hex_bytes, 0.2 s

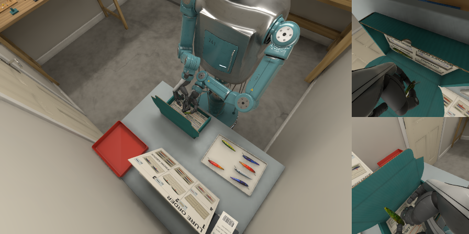R -49 835 448, 20 62 -76, -86 48 16, 14, tips 15 27 125, 15 67 126, 7 44 75. L -15 888 402, -1 7 -100, 88 -48 -4, 4, tips 18 -33 106, 18 -60 107, 7 -44 68. Base. Camera 1005, -10 91 40, 99 11 0

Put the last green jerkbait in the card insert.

7FD7FF852800800800DC68008008008008008008008008007D779E7E57FE7A0884FDE800800800800800800800800800800800800
